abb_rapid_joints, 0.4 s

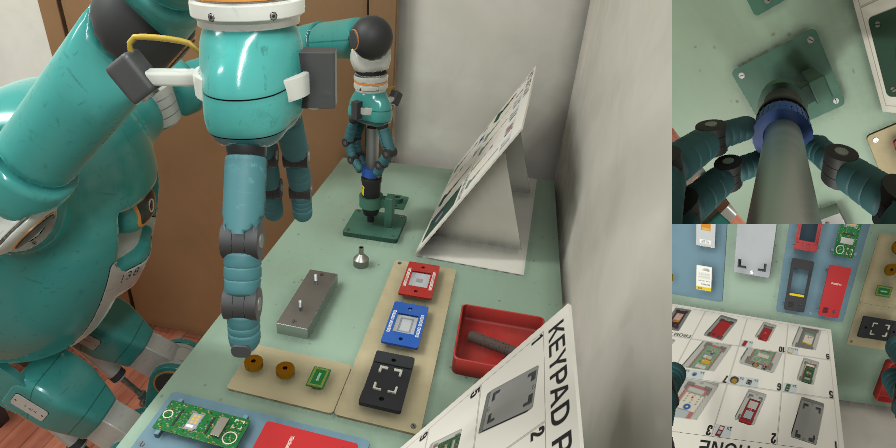R joints 165 35 98 54 52 111 30, 490 -491 357, 0 0 -100, 0 100 0, 126, tips 0 -75 146, 12 74 147, -12 74 147. L joints 124 66 -68 96 103 -101 -162, 537 167 136, 0 -1 -100, 74 -67 1, 25, tips 0 22 145, 12 -25 146, -12 -15 144. Torso joints 295. Base. Camera 563 -793 552, -8 87 -49, 100 9 -1
T_ROB_R: MoveAbsJ [165.1,34.6,98.1,53.7,51.6,110.8,29.6], vmax, fine, tool0;
T_ROB_R: g_MoveTo 126.1;
T_ROB_R: Set_thumb [0.0,-74.9,145.6];
T_ROB_R: Set_index [11.5,73.7,146.7];
T_ROB_R: Set_middle [-11.5,73.6,146.7];
T_ROB_L: MoveAbsJ [124.3,66.4,-67.6,96.4,102.6,-100.8,-161.7], vmax, fine, tool0;
T_ROB_L: g_MoveTo 24.8;
T_ROB_L: Set_thumb [0.0,21.8,145.0];
T_ROB_L: Set_index [11.5,-25.1,146.4];
T_ROB_L: Set_middle [-11.5,-15.0,144.3];
Set_torso [295.2];
Set_base [0.0,0.0,0.0];

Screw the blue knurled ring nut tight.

T_ROB_R: MoveAbsJ [165.0,34.5,98.1,53.6,51.7,110.9,29.8], vmax, fine, tool0;
T_ROB_L: MoveAbsJ [124.0,66.8,-67.7,96.2,101.8,-100.9,-163.1], vmax, fine, tool0;
T_ROB_L: g_MoveTo 33.1;
T_ROB_L: Set_thumb [0.0,27.0,145.3];
T_ROB_L: Set_index [11.5,-29.7,146.7];
T_ROB_L: Set_middle [-11.5,-19.0,145.5];
Set_base [0.1,0.0,0.0];
